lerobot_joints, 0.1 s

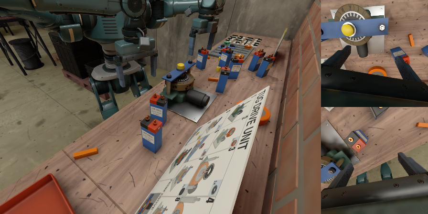R joints 110 33 -101 109 -74 84 -106, 407 -97 1072, 0 0 -100, 0 -100 0, 110. L joints 95 59 -79 119 -80 103 -118, 383 235 1096, 0 0 -100, 0 100 0, 110. Torso joints 441. Base. Camera 809 -308 1315, -61 47 -64, 60 80 1
{"right_j1.pos": 110.2, "right_j2.pos": 32.6, "right_j3.pos": -101.4, "right_j4.pos": 109.5, "right_j5.pos": -74.1, "right_j6.pos": 84.3, "right_j7.pos": -105.6, "right_grip.pos": 100, "left_j1.pos": 95.4, "left_j2.pos": 58.8, "left_j3.pos": -78.6, "left_j4.pos": 119.3, "left_j5.pos": -79.5, "left_j6.pos": 102.5, "left_j7.pos": -118.0, "left_grip.pos": 100, "t1.pos": 440.5, "forward.pos": 0.0, "left.pos": 0.0, "turn_left.pos": 0.0}

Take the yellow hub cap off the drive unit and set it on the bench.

{"right_j1.pos": 110.4, "right_j2.pos": 32.7, "right_j3.pos": -101.3, "right_j4.pos": 109.9, "right_j5.pos": -74.1, "right_j6.pos": 84.2, "right_j7.pos": -105.2, "right_grip.pos": 100, "left_j1.pos": 95.5, "left_j2.pos": 59.0, "left_j3.pos": -78.4, "left_j4.pos": 119.7, "left_j5.pos": -79.4, "left_j6.pos": 102.5, "left_j7.pos": -117.8, "left_grip.pos": 100, "t1.pos": 440.5, "forward.pos": 20.8, "left.pos": -0.9, "turn_left.pos": -0.3}
